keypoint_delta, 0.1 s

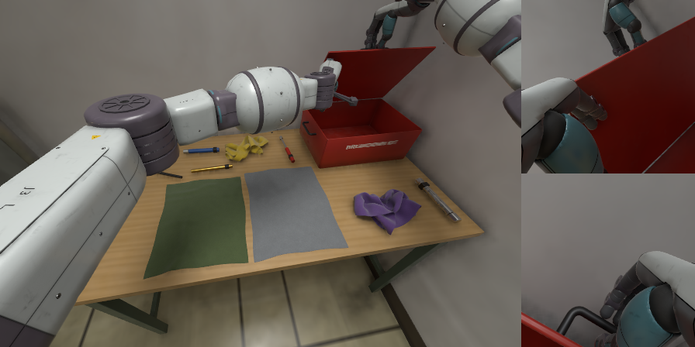R 427 201 871, -2 98 18, -16 -18 97, 22, tips 21 39 153, 30 81 155, 6 81 155. L 250 310 757, 21 73 64, -24 68 -69, 119, tips 22 14 152, 30 -130 154, 6 -126 156. Base. Head -12 45. Camera 1420, 0 71 71, 100 0 0

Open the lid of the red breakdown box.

R503490495499503491496496518t501487501i500501500m500500500 L498498503500501498500502500t500500500m498487497 B500500500
